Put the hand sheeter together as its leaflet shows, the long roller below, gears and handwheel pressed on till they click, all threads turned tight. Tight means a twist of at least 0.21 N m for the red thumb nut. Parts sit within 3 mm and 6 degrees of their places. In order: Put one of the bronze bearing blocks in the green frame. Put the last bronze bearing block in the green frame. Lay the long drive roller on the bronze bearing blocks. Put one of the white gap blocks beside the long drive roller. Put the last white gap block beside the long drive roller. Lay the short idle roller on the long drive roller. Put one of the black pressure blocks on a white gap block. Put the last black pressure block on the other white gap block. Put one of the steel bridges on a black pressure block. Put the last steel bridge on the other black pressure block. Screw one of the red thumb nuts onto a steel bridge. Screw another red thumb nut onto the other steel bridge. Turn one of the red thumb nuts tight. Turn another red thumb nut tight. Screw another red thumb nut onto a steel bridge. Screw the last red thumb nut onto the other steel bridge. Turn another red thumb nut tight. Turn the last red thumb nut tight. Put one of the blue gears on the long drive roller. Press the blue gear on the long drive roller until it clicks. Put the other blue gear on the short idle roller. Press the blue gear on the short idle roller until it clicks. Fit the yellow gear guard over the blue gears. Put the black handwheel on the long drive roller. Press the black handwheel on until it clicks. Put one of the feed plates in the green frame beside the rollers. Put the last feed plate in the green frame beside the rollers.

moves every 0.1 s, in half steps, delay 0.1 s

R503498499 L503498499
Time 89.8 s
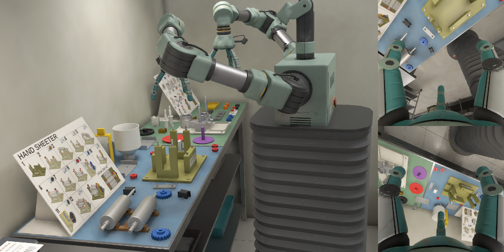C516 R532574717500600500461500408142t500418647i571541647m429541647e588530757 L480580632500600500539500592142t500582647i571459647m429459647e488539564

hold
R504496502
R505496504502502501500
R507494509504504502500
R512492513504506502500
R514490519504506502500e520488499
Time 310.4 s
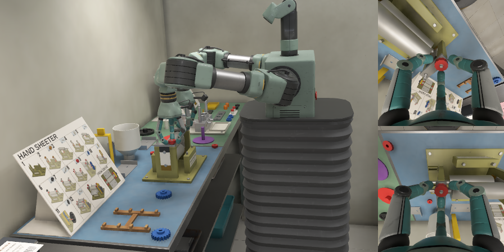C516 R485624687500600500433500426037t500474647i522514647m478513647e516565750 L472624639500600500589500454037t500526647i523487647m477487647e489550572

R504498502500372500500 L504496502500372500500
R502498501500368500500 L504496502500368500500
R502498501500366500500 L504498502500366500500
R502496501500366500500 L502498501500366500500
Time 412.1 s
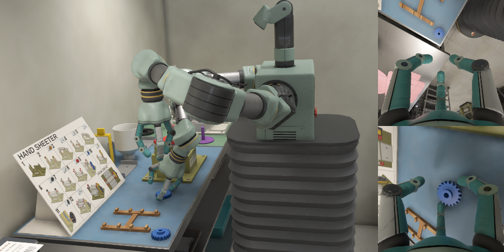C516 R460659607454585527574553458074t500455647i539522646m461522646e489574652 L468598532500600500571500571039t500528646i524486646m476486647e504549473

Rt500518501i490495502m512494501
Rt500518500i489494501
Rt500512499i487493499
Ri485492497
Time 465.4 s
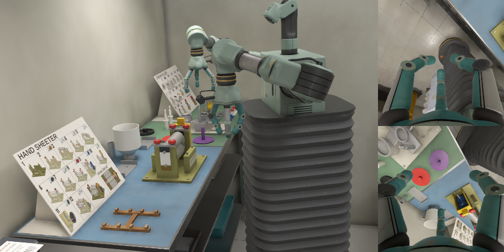C516 R502598751500600500510500401121t500432647i559534647m441534646e541563804 L520599572499600501419499559033t500530647i518489647m482489647e573556527

hold
R486508514502498501500
R465520529506498502500
R438534546511496505500
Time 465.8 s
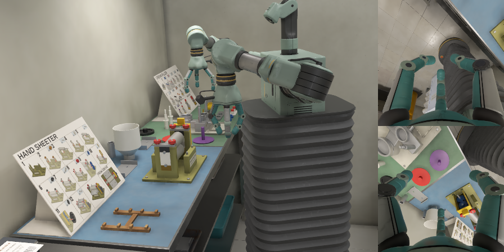C516 R502599751500600501511501401121t500432647i559534647m441534646e541564804 L520599571499600501419499559033t500530647i518489647m482489647e573555527

R423544557517494507500
R411550565520490508500
R407554568524488510500
R405554569528488511500
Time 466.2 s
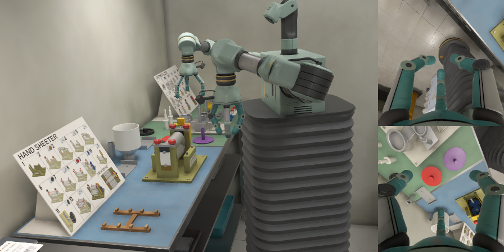C516 R488607761497600509514510401121t500431647i559534647m441534646e539565803 L520599572500600501419499559033t500530647i518489647m482489647e573555527

R405554569530486512500
R405554569531486513500
R405554569531486513500
R405554569532486511500
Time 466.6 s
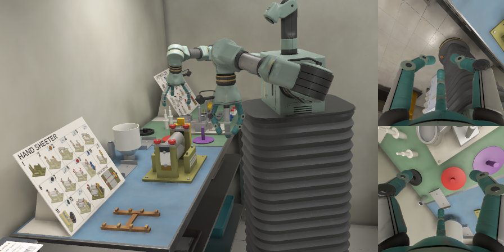C516 R470617775489596526521528406121t500431647i559534647m441534646e533568800 L520599572499600501419499559033t500530647i518489647m482489647e573556527

R406554567532486511500
R406554567533488509500
R403554569531488508500e449528460
R403556569529488508500e444524451
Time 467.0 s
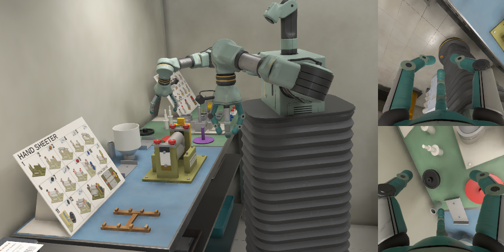C516 R452628788482588543527547416121t500431647i559534647m441534646e525572795 L520599572499600501419499559033t500530647i518489647m482489647e573556527

R405558569527490509500e440522445 Le497496501
R412558563525492508500e441526439
R424558555519492506500e443542438 Le495500502
R444550538513494505500
